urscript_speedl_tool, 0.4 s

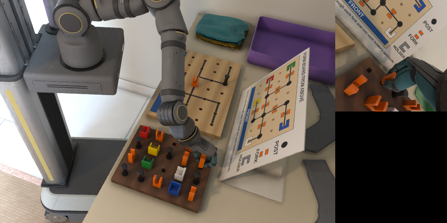R 150 759 464, 0 100 0, 94 0 -33, 9, tips 12 28 104, 18 49 105, 3 51 105. Base. Camera 1573, 4 76 65, 100 -6 0

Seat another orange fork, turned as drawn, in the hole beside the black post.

speedl(in_tool([0.153, 0.000, -0.101, -0.01, 0.01, -0.63]), a=5)
rq_move(255)
set_thumb([0.000, 0.003, -0.001])
set_index([0.000, 0.000, 0.000])
set_middle([0.000, 0.000, 0.000])
set_base([0.000, 0.000, 0.000])
